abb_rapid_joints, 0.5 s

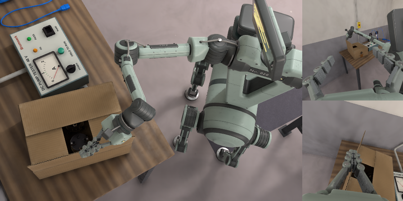R joints 97 69 -65 95 -134 97 55, 617 -557 317, 55 -56 -61, -71 -70 0, 0. L joints 57 35 9 125 -67 81 8, 384 112 442, 18 -98 -7, -98 -19 9, 116. Torso joints 225. Camera 873 -419 1481, -39 1 -92, -25 96 12
T_ROB_R: MoveAbsJ [96.8,69.3,-64.6,94.8,-133.9,97.3,55.4], vmax, fine, tool0;
T_ROB_R: g_MoveTo 0.0;
T_ROB_L: MoveAbsJ [57.0,35.2,8.8,125.1,-66.7,81.2,8.3], vmax, fine, tool0;
T_ROB_L: g_MoveTo 116.0;
Set_torso [225.1];

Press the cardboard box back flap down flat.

T_ROB_R: MoveAbsJ [90.6,68.8,-65.9,96.0,-135.5,92.1,60.2], vmax, fine, tool0;
T_ROB_L: MoveAbsJ [57.0,35.1,8.9,125.1,-66.6,81.2,8.2], vmax, fine, tool0;
